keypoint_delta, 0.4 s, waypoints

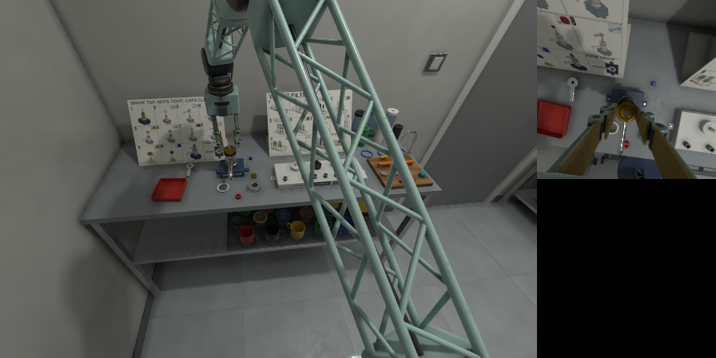R -169 589 822, 0 100 -1, 99 0 12, 47. Camera 737, 0 69 72, 100 0 0

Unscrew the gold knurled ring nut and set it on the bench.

R500499500526500469474500534
